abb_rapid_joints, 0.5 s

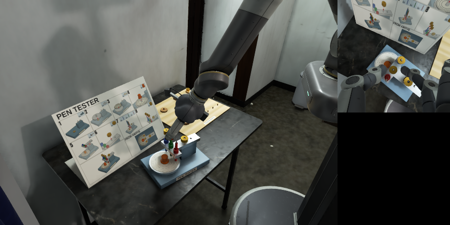R joints -48 41 -24 123 6 -6 122, 582 190 184, 47 -2 -88, -5 -100 0, 33, tips 0 -29 176, 30 119 162, 0 27 179, -30 123 158. Torso joints 872. Base. Camera 368 853 745, 27 -78 -57, -95 -32 -1
MoveAbsJ [-47.6,41.3,-23.6,122.5,6.5,-5.8,121.7], vmax, fine, tool0;
g_MoveTo 32.9;
Set_thumb [0.0,-29.0,176.0];
Set_index [30.3,119.1,161.9];
Set_middle [0.0,27.2,178.7];
Set_ring [-30.3,123.1,158.5];
Set_torso [872.3];
Set_base [0.0,0.0,0.0];

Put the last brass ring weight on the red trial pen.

MoveAbsJ [-37.1,34.9,-23.5,125.5,4.0,-3.2,116.9], vmax, fine, tool0;
g_MoveTo 33.3;
Set_thumb [0.0,-29.5,175.9];
Set_index [30.3,123.4,157.9];
Set_middle [0.0,27.1,177.7];
Set_ring [-30.3,124.3,157.1];
